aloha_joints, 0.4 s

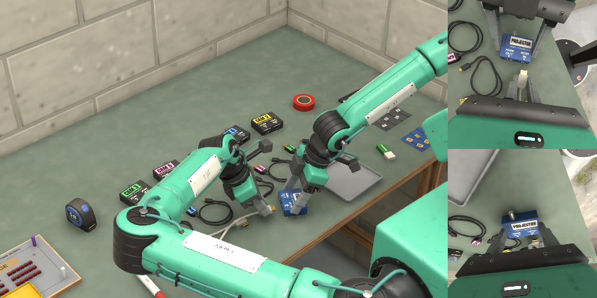R joints 110 30 -126 111 -91 37 -162, 568 -58 28, 20 35 -91, -88 48 -1, 69. L joints 91 27 -102 89 -62 63 -65, 581 18 33, -23 -44 -87, -89 46 1, 19. Torso joints 585. Camera -372 839 1209, 63 -47 -62, -61 -79 -2
[1.581, 0.480, -1.789, 1.551, -1.074, 1.101, -1.140, 0.17, 1.914, 0.517, -2.206, 1.929, -1.590, 0.642, -2.830, 0.63, 0.585]

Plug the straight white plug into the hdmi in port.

[1.576, 0.477, -1.788, 1.547, -1.075, 1.100, -1.144, 0.00, 1.913, 0.516, -2.210, 1.930, -1.602, 0.639, -2.822, 0.54, 0.585]
